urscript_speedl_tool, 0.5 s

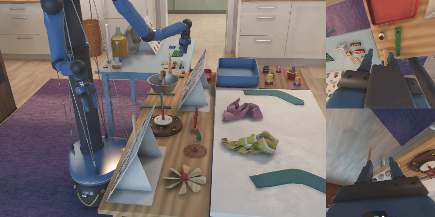R -414 829 1583, 22 95 -20, 68 0 73, 46. L 119 833 2420, -12 99 8, -52 0 -86, 44. Base. Camera 999, -2 47 88, 100 4 0

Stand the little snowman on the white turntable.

speedl(in_tool([0.017, 0.001, 0.058, 0.00, 0.00, 0.00]), a=5) # right
rq_move(130) # right
speedl(in_tool([0.009, 0.000, 0.060, 0.00, 0.00, 0.00]), a=5) # left
rq_move(135) # left
set_base([0.000, 0.000, 0.000])
